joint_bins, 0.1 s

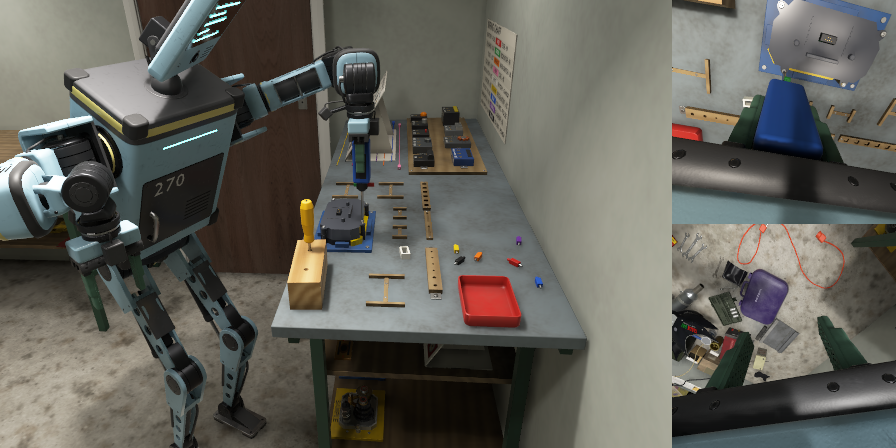R joints 126 84 -92 131 -83 96 -123, 352 -376 144, 1 0 -100, 17 99 0, 70. L joints 140 44 -102 100 -72 92 -100, 502 230 222, 1 -1 -100, -44 90 -1, 42. Torso joints 423. Base. Camera 1134 -778 650, -52 73 -44, 83 56 -4

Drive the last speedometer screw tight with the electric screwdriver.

128 128 128 128 128 128 128 162 127 128 128 128 127 127 128 74 128 128 128 128
